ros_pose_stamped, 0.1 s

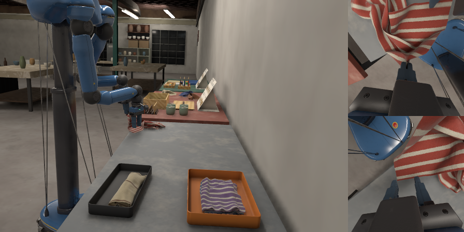R 320 66 847, 1 1 -100, 46 89 1, 41. L 230 200 902, 11 13 -98, -63 -75 -17, 3. Base. Camera 630 -1793 1342, -4 97 -22, 100 5 4
right_pose: {position: {x: 0.3202, y: 0.0656, z: 0.8470}, orientation: {x: 0.238, y: 0.971, z: 0.006, w: 0.003}}
right_gripper: {position: 0.0413}
left_pose: {position: {x: 0.2302, y: 0.2001, z: 0.9019}, orientation: {x: -0.936, y: 0.342, z: -0.030, w: 0.082}}
left_gripper: {position: 0.0029}
base: {forward: 0.0000, left: 0.0000, turn_left: 0.000}

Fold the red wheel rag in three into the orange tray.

right_pose: {position: {x: 0.3164, y: 0.0709, z: 0.8312}, orientation: {x: 0.233, y: 0.972, z: 0.006, w: 0.003}}
left_pose: {position: {x: 0.2300, y: 0.2004, z: 0.9019}, orientation: {x: -0.936, y: 0.342, z: -0.031, w: 0.081}}
left_gripper: {position: 0.0053}
base: {forward: -0.0001, left: 0.0000, turn_left: 0.000}
